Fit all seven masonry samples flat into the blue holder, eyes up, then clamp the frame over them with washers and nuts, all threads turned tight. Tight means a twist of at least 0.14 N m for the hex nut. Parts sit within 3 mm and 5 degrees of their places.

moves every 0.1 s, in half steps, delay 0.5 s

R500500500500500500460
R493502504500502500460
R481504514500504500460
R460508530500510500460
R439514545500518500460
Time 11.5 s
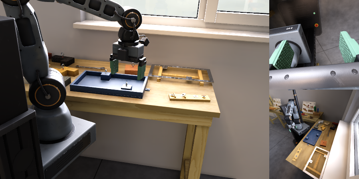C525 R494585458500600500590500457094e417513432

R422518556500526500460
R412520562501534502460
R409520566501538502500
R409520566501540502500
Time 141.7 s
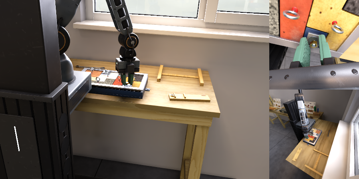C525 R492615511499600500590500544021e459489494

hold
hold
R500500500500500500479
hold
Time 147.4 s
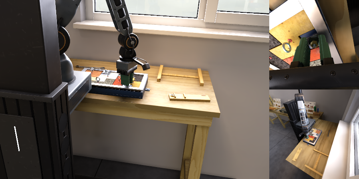C525 R492615511500600500466500406021e459489494

R500500500500386500500
R500500500500386500500
R500500500500386500500
R500500500500386500500
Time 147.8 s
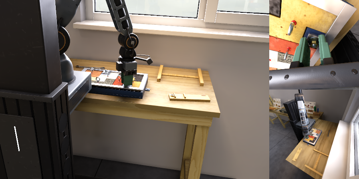C525 R492615511499600500550500413021e459489494

R500500500502386499500
R500500500502386499500
R500500500499386498500
R500500500499388498500
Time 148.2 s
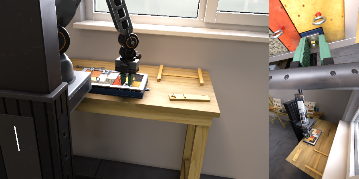C525 R492615511499600500598501481021e459489494

R500500500500408500500
R500500500500432500500
R500500500500462500500
hold
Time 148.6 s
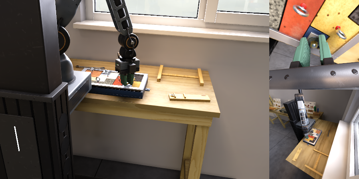C525 R492615511499600500578500563021e459489494

hold
R502498499500500500479
hold
R500500500
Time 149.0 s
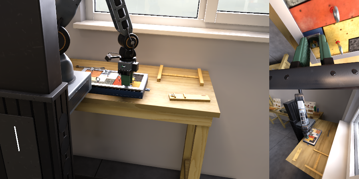C525 R492615511500600500526500596021e459489494

hold
hold
hold
R500500500500504500500
R500500500500526500500
